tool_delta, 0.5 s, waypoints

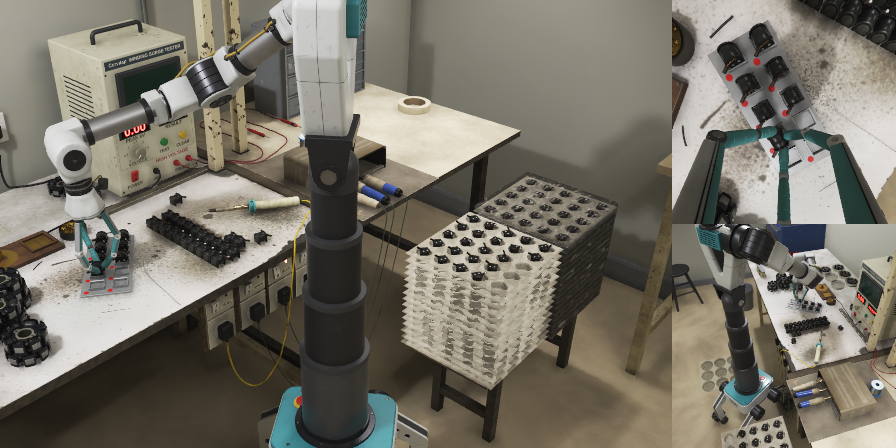R -542 988 1499, 5 100 7, 68 1 -74, 17, tips 0 -19 199, 5 3 199, -17 9 199. Base. Camera 1785, 0 51 86, 100 0 0

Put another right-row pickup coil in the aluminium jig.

R502500504497491500485t500507498i495498498m509492496 B501500500
